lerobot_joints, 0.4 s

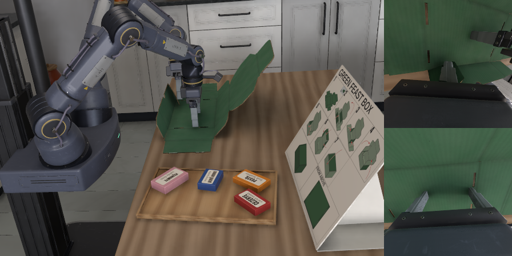R joints -29 55 10 82 -29 60 54, 460 78 15, 0 0 -100, 0 -100 0, 100. L joints 40 22 35 115 -12 48 1, 390 212 38, 0 -39 -92, 0 -92 39, 0. Torso joints 415. Base. Camera 615 -1375 699, -11 89 -45, 99 8 -8
{"right_j1.pos": -29.4, "right_j2.pos": 54.7, "right_j3.pos": 10.1, "right_j4.pos": 81.9, "right_j5.pos": -28.7, "right_j6.pos": 59.5, "right_j7.pos": 54.1, "right_grip.pos": 91, "left_j1.pos": 39.7, "left_j2.pos": 21.7, "left_j3.pos": 34.5, "left_j4.pos": 114.7, "left_j5.pos": -12.4, "left_j6.pos": 48.0, "left_j7.pos": 1.1, "left_grip.pos": 0, "t1.pos": 414.6, "forward.pos": 0.0, "left.pos": 0.0, "turn_left.pos": 0.0}

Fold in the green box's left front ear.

{"right_j1.pos": -29.0, "right_j2.pos": 55.4, "right_j3.pos": 10.1, "right_j4.pos": 82.3, "right_j5.pos": -28.9, "right_j6.pos": 58.8, "right_j7.pos": 53.6, "right_grip.pos": 91, "left_j1.pos": 39.7, "left_j2.pos": 21.4, "left_j3.pos": 34.6, "left_j4.pos": 115.8, "left_j5.pos": -12.1, "left_j6.pos": 47.3, "left_j7.pos": 1.1, "left_grip.pos": 0, "t1.pos": 413.9, "forward.pos": -0.1, "left.pos": 0.0, "turn_left.pos": 0.0}
